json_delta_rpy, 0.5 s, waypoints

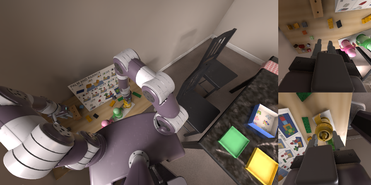R 363 -31 144, 0 3 -100, -93 -36 -1, 53. L 329 383 245, 0 -1 -100, 0 -100 1, 24. Base. Camera 3 -19 937, 44 -15 -89, -32 -95 0

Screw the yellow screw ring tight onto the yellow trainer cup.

{"right": {"position": {"x": 1.2, "y": 0.3, "z": -0.4}, "rotation": {"roll": -0.8, "pitch": -0.2, "yaw": 60.5}}, "left": {"position": {"x": 0.3, "y": 0.3, "z": 0.0}}, "base": {"forward": -0.1, "left": 0.1, "turn_left": 0.0}}
